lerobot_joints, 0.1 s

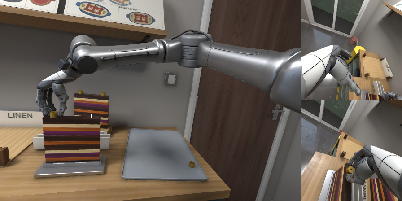R joints 98 46 -90 95 80 -48 42, 740 -27 217, 0 -2 -100, 81 58 -1, 30, tips 15 27 134, 25 74 135, 7 74 135, -11 75 132. L joints 93 82 -59 125 -108 88 -22, 574 229 371, 64 -49 -59, -36 -87 33, 104, tips 9 10 133, 25 -112 135, 7 -113 135, -11 -113 131. Torso joints 717. Base. Camera 195 89 386, 66 -72 -21, -72 -69 9
{"right_j1.pos": 98.1, "right_j2.pos": 45.5, "right_j3.pos": -90.0, "right_j4.pos": 94.6, "right_j5.pos": 79.6, "right_j6.pos": -48.1, "right_j7.pos": 42.0, "right_grip.pos": 29, "right_thumb_x.pos": 14.8, "right_thumb_y.pos": 27.5, "right_thumb_z.pos": 133.8, "right_index_x.pos": 24.7, "right_index_y.pos": 74.2, "right_index_z.pos": 135.2, "right_middle_x.pos": 6.9, "right_middle_y.pos": 74.0, "right_middle_z.pos": 135.4, "right_ring_x.pos": -11.4, "right_ring_y.pos": 74.8, "right_ring_z.pos": 131.6, "left_j1.pos": 92.9, "left_j2.pos": 82.4, "left_j3.pos": -59.5, "left_j4.pos": 125.0, "left_j5.pos": -107.9, "left_j6.pos": 87.7, "left_j7.pos": -22.4, "left_grip.pos": 100, "left_thumb_x.pos": 8.8, "left_thumb_y.pos": 9.9, "left_thumb_z.pos": 133.1, "left_index_x.pos": 24.9, "left_index_y.pos": -112.5, "left_index_z.pos": 134.8, "left_middle_x.pos": 6.5, "left_middle_y.pos": -112.5, "left_middle_z.pos": 135.3, "left_ring_x.pos": -11.4, "left_ring_y.pos": -113.3, "left_ring_z.pos": 131.3, "t1.pos": 717.0, "forward.pos": 0.0, "left.pos": 0.0, "turn_left.pos": 0.0}

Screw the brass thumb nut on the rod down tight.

{"right_j1.pos": 93.4, "right_j2.pos": 44.1, "right_j3.pos": -80.0, "right_j4.pos": 85.4, "right_j5.pos": 100.1, "right_j6.pos": -50.0, "right_j7.pos": 1.6, "right_grip.pos": 29, "right_thumb_x.pos": 15.1, "right_thumb_y.pos": 27.8, "right_thumb_z.pos": 133.9, "right_index_x.pos": 24.6, "right_index_y.pos": 74.6, "right_index_z.pos": 135.8, "right_middle_x.pos": 6.9, "right_middle_y.pos": 73.8, "right_middle_z.pos": 135.4, "right_ring_x.pos": -11.4, "right_ring_y.pos": 74.9, "right_ring_z.pos": 131.6, "left_j1.pos": 92.9, "left_j2.pos": 82.3, "left_j3.pos": -59.5, "left_j4.pos": 124.9, "left_j5.pos": -108.0, "left_j6.pos": 87.7, "left_j7.pos": -22.4, "left_grip.pos": 100, "left_thumb_x.pos": 8.8, "left_thumb_y.pos": 9.9, "left_thumb_z.pos": 133.1, "left_index_x.pos": 24.9, "left_index_y.pos": -112.5, "left_index_z.pos": 134.8, "left_middle_x.pos": 6.5, "left_middle_y.pos": -112.5, "left_middle_z.pos": 135.3, "left_ring_x.pos": -11.4, "left_ring_y.pos": -113.3, "left_ring_z.pos": 131.3, "t1.pos": 717.4, "forward.pos": 0.0, "left.pos": 0.0, "turn_left.pos": 0.0}
